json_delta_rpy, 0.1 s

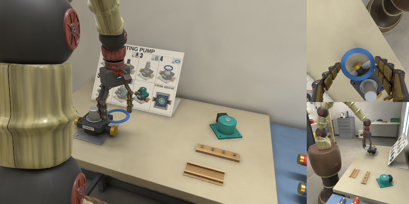R 479 271 137, 0 -1 -100, -96 29 -1, 92. Base. Camera -78 -267 618, 72 49 -49, 58 -81 4

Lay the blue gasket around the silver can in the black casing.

{"arm": {"position": {"x": -0.6, "y": 25.7, "z": 3.0}, "rotation": {"roll": 0.1, "pitch": 0.2, "yaw": -3.6}, "grip": 0.63}}
